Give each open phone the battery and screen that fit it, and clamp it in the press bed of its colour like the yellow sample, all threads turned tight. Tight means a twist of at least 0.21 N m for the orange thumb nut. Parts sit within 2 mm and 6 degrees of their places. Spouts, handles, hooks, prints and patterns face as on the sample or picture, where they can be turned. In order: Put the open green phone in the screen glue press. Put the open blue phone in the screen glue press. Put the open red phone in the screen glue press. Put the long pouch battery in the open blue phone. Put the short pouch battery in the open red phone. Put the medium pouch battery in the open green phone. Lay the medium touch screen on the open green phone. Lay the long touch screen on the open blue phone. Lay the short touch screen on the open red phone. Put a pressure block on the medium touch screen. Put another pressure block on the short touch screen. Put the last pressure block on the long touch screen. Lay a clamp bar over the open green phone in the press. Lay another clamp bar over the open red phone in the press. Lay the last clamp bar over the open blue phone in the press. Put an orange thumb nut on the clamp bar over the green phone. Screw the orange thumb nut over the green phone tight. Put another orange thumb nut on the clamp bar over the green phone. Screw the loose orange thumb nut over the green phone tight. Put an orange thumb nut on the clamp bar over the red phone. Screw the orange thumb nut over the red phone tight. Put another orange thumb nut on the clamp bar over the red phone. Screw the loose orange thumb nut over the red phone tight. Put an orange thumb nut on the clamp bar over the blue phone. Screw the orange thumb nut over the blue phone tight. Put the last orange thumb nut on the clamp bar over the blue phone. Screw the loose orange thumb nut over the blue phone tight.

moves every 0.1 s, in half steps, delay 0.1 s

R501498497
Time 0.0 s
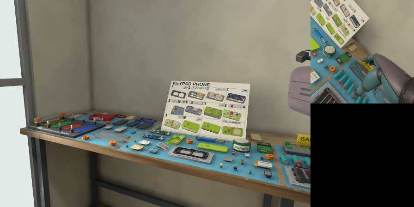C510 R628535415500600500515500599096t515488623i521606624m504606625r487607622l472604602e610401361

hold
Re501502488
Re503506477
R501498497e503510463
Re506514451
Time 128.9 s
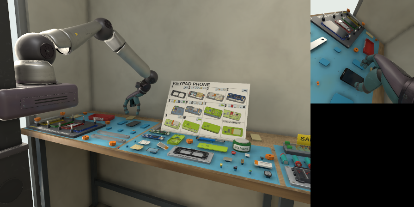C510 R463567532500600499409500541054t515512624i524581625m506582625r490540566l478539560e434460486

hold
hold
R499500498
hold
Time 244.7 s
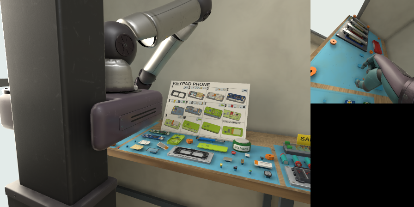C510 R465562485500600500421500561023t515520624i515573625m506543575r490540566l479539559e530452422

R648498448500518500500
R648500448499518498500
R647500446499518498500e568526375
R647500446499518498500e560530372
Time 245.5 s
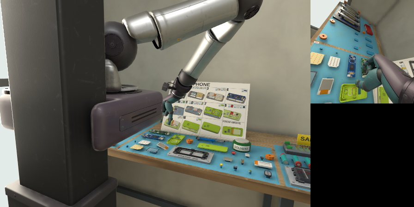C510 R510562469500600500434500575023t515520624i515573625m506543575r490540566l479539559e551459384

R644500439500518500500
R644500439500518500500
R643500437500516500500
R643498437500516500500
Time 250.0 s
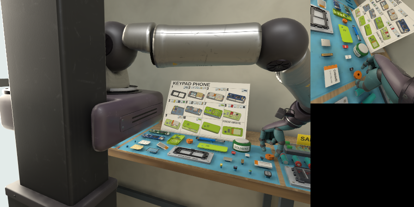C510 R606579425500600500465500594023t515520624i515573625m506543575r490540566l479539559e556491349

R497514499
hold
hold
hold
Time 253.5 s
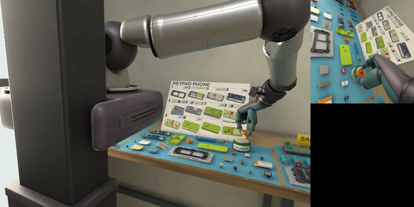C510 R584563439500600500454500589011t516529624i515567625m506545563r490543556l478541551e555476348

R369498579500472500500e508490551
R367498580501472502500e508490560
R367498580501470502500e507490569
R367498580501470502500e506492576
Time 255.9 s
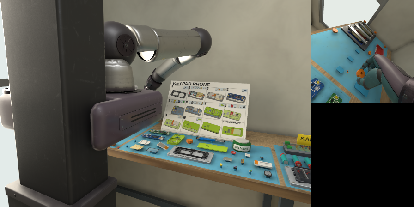C510 R472563509500600499403501525011t515529624i516566625m506545563r490543556l478541551e533480430

R499498498
hold
hold
hold
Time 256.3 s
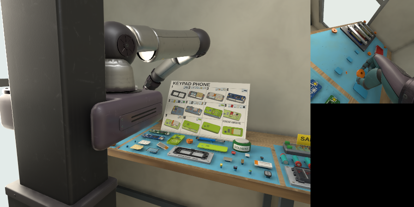C510 R471563510500600499403501525011t515529624i515566625m506545563r490543556l478541551e532480431

hold
R503498497
hold
hold
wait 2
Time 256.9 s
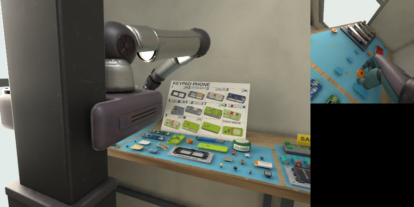C510 R472563510500600499403500525011t516529624i515566625m506545563r490543556l478541551e533480431

R501500497 B500503500
B498509500
B496520500
B494531500
B493541500
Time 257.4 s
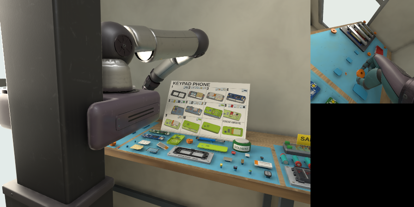C510 R469563510500600500403500525011t516529624i515566625m506545563r490543556l478541551e529480432

B491549500
B490556500
R499498498 B489562500
B488567500
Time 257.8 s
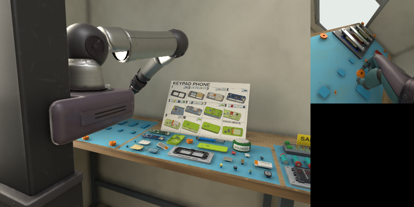C510 R450563516500600500403500525011t516529624i515566625m506545563r490543556l478541551e511480437

Rt501516495 B487570500
B487571500
B487571501
B488568501
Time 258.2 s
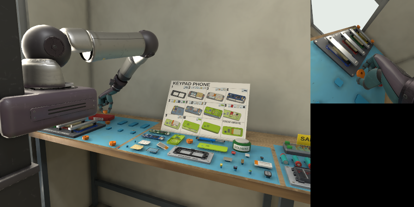C510 R422563523500600499403500525011t515529624i515566625m506545563r490543556l478541551e483480444

B489565500
B490559500
B490553500
B491544500
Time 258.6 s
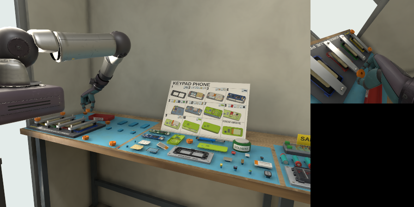C510 R395563531501600499403501525011t515529624i515566625m506545563r490543556l478541551e456480452

B493535500
B496525500
B498515500
hold
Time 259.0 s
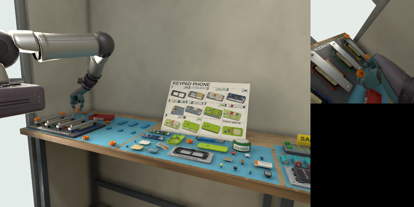C510 R380563534501600499403501525011t515529624i515566625m506545563r490543556l478541551e441480455

R501498497
hold
hold
hold
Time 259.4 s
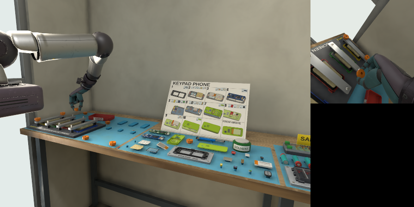C510 R379563535500600499403500525011t515529624i515566625m506545563r490543556l478541551e440480456

hold
hold
hold
R496498500
R490496502
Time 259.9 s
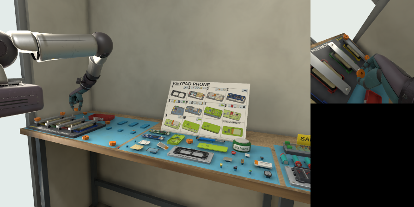C510 R379563535500600499403500525011t515529624i515566625m506545563r490543556l478541551e440480456

R480496509503500501500
R471498513
R462508517
R456518520
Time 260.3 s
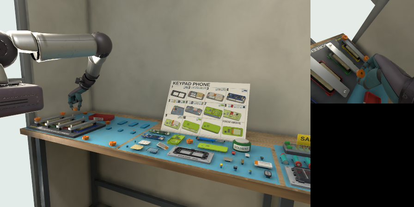C510 R377562536500600500403500525011t515529624i515566625m506545563r490543556l478541551e439480457

R465524516500502500500
R478524510
R491518504
hold
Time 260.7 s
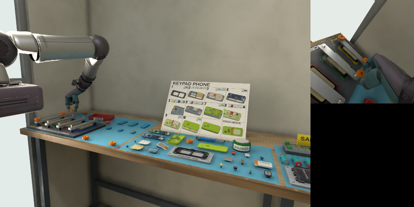C510 R371566539500600500403500525011t515529624i515566625m506545563r490543556l478541551e435482461

hold
hold
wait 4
R502502495
R504508494
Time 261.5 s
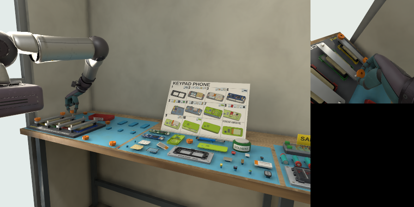C510 R371567539500600500403500525011t515529624i515566625m506545563r490543556l478541551e434483462

R506516493
R504520494
R502520495
R501518497500502500500
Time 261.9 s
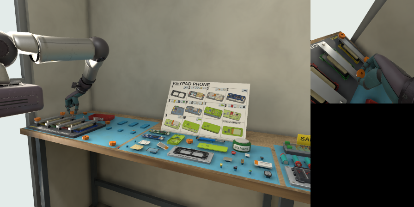C510 R371569539500600500403500525011t515529624i515566625m506545563r490543556l478541551e434484461

R499512498500514500500
R499506498500532500500
R499502498500558500500
R500500496500582500500
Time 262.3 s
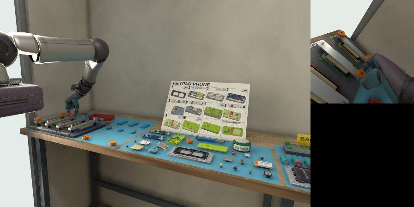C510 R371572539500600500405500531012t514528624i515566625m506545563r490543556l478541551e435484461

R498500496500600500500
R498502495500608500500
R498502495500610500500
R500500496503606501500
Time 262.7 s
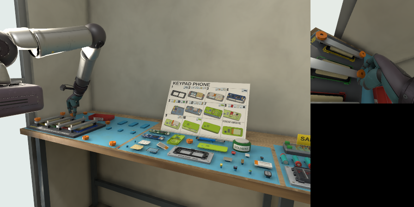C510 R371572539501600499428501570011t513528624i515566625m506545563r490543556l478541551e429467462

R504496498503594501500
R504494500504580500500t508516496
R504496500502560499500
R504496498501542497500
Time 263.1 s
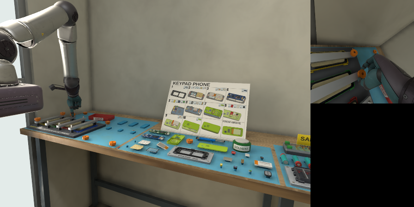C510 R370572539499600500472500596011t511529624i515566625m506545563r490543556l478541551e397446467

hold
hold
hold
R499498498500502500500
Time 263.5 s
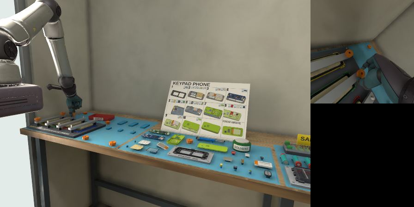C510 R371572539500600500490500599011t515529624i515566625m506545563r490543556l478541551e382443468

hold
hold
Rt502516496
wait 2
Rt501509498i501491498
Rt500501500i500499500
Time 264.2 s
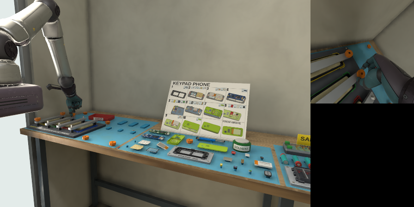C510 R371572539500600500491500600013t514528625i515567625m506545563r490543556l478541551e381443468

Rt500498500i500502500
Rt501496500i500504500
Rt501493500i500506500m500499502r500499502l500499502
Rm500499506r500498504
Ri500502500m500498507r500499503l500498505
Rt500499500m500499507r500499506l500499503
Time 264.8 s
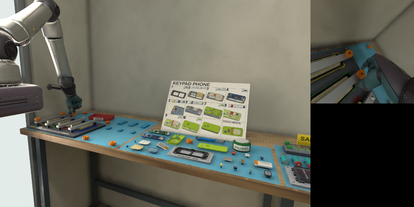C510 R371572539500600500491500600021t515521625i515573625m506544565r490542558l478540553e380443468

R503498501m500500506
R500498511m500501504r500500503l501500502
R493498519r500500502
R478498523r500500502
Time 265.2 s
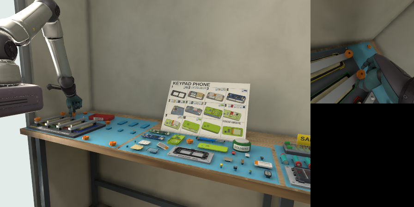C510 R371572539500600500491500600022t515520625i515573625m506543573r490541564l478539556e381444468

R468496530l500500502
R471496542
R486496550t501505499
R512498551t500508499r500499501
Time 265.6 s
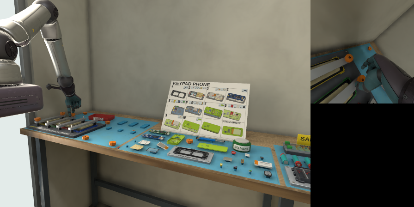C510 R367572543500600500491500600029t515514625i515573625m506543574r490541565l478539559e378446469

R533496540t498510499
R550498514t496509499
R553498487t494505499
R541500459t493500499
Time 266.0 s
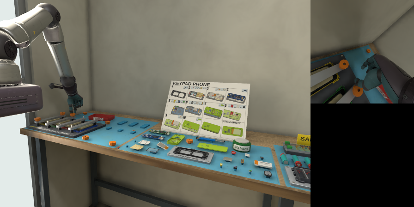C510 R369572550500600500491500600018t519525624i515573625m506543574r490540566l478539559e380448471

R517500446t494496500
R492502444t496492501
R469502457t499489502
R453502479t503488502
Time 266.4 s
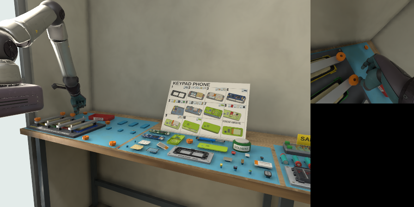C510 R374571545500600500491500600013t510530622i515573625m506543574r490540566l478539559e384446469

R450500505t506490502
R459500530t510496502
R479498547t512503501
R508498551t510509501
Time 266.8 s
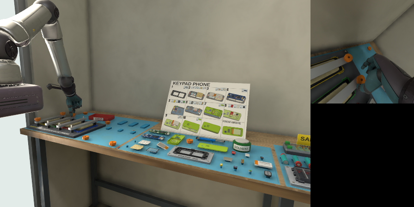C510 R368572543500600500490500600034t509509624i515573625m506543574r490540566l478539559e378446469

R531498539t505513500
R549498515t499514499
R551498488t497511499
R542498461t494505499
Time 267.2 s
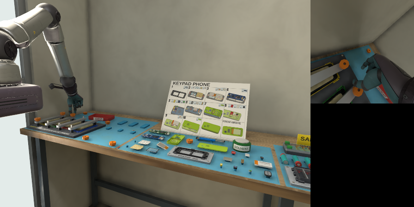C510 R369572550500600500491500600022t524521625i515573625m506543574r490540566l478539559e380449471

R520500447t493498500
R496502443t491492501
R471504451t493486503
R453504473t496480504
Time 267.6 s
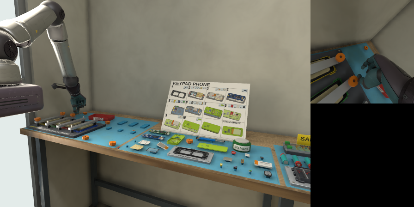C510 R374571546500600501491499600006t515537621i515573625m506543574r490540566l478539559e384446469

R448506497t502476504
R453506522t505477504
R470508536t513481503
R493508543t520491503
